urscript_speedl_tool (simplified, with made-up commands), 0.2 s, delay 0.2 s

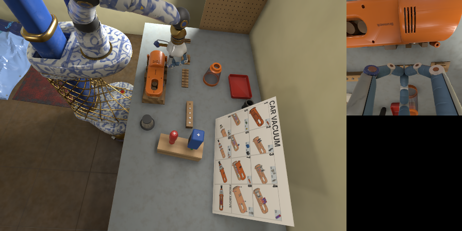R 66 694 621, 1 100 -1, 59 1 81, 3, tips 0 -10 132, 9 5 132, -8 5 132. Base. Camera 1582, 8 90 44, 100 -8 0

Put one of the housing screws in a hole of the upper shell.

speedl(in_tool([0.098, 0.061, 0.027, 0.00, 0.00, -0.17]), a=5)
rq_move(255)
set_thumb([0.000, 0.005, -0.005])
set_index([-0.005, -0.005, -0.005])
set_middle([0.005, -0.005, -0.010])
set_base([0.000, 0.000, 0.00])
